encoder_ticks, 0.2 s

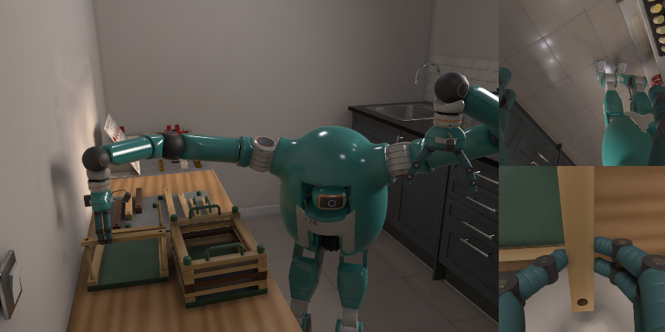R joints 101 88 -74 55 102 -94 -39, 540 -573 968, 3 3 -100, 86 51 4, 20, tips 0 -20 145, 12 17 146, -12 16 146. L joints 140 92 -77 103 -58 115 -41, 399 313 1169, 0 0 -100, 0 -100 0, 126, tips 0 75 145, 12 -74 147, -12 -74 147. Torso joints 411. Base. Camera 1504 189 1552, -90 -30 -31, -31 95 -2
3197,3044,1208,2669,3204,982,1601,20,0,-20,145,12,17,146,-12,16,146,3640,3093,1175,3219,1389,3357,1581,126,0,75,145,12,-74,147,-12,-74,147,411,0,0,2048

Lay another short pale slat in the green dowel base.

3182,3049,1210,2678,3210,996,1602,5,0,8,132,12,-6,135,-12,-8,135,3639,3093,1175,3219,1389,3357,1581,126,0,75,145,12,-74,147,-12,-74,147,411,0,0,2048
